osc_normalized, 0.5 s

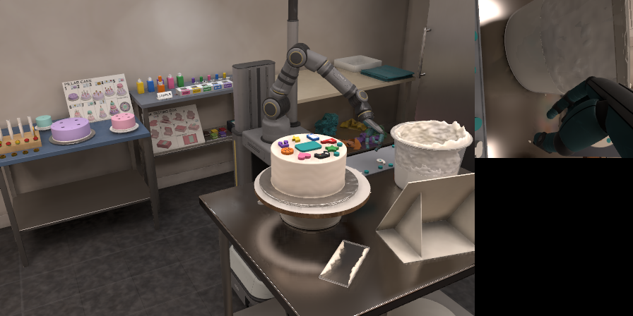R 458 227 126, 23 -42 -87, 87 49 0, 13, tips 13 21 105, 13 57 106, 5 37 62. Base. Camera 1787 -978 895, -83 37 -42, 43 90 -4

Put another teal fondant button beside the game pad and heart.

[-0.114, 0.367, -0.316, -0.222, -0.175, 0.404, 0.67, 0.000, 0.000, 0.000, 0.000, 0.000, 0.000, 0.000, 0.000, 0.000, 0.000, 0.000, 0.000]
